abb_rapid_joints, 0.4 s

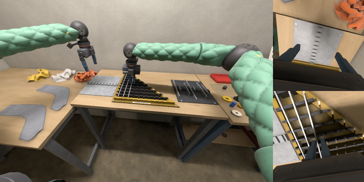R joints 99 20 -92 104 98 -89 84, 683 103 57, 0 0 -100, 0 -100 0, 15. L joints 116 63 -104 108 -77 95 -46, 716 393 147, 0 0 -100, 100 0 0, 110. Torso joints 489. Base. Head 6 39. Camera 148 14 414, 77 8 -63, 11 -99 0
T_ROB_R: MoveAbsJ [99.4,20.1,-92.4,104.4,98.1,-88.6,84.0], vmax, fine, tool0;
T_ROB_R: g_MoveTo 15.3;
T_ROB_L: MoveAbsJ [115.9,63.1,-103.7,107.9,-76.5,95.1,-45.8], vmax, fine, tool0;
T_ROB_L: g_MoveTo 110.0;
Set_torso [489.2];
Set_base [0.0,0.0,0.0];
Set_head [6.2,38.6];

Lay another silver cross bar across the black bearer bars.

T_ROB_R: MoveAbsJ [100.8,28.9,-92.5,108.4,99.2,-89.5,79.2], vmax, fine, tool0;
T_ROB_L: MoveAbsJ [115.9,63.1,-103.6,107.8,-76.5,95.2,-45.8], vmax, fine, tool0;
Set_torso [488.3];
